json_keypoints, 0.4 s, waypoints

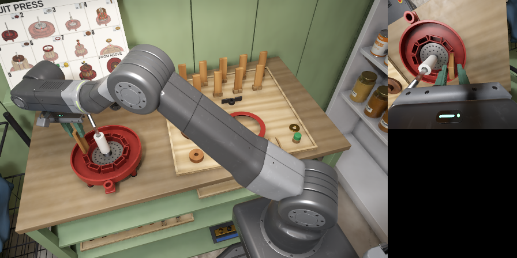R 513 541 165, 0 0 -100, 33 94 0, 24. Base. Camera -163 300 833, 64 -14 -75, -27 -96 -5
{"arm": {"points": [513.0, 541.7, 285.3, 505.6, 520.8, 165.4, 520.0, 562.1, 165.3]}, "base": [0.0, 0.0, 0.000]}

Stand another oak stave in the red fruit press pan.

{"arm": {"points": [527.0, 527.8, 348.0, 521.5, 506.2, 228.0, 532.0, 548.7, 227.9]}}
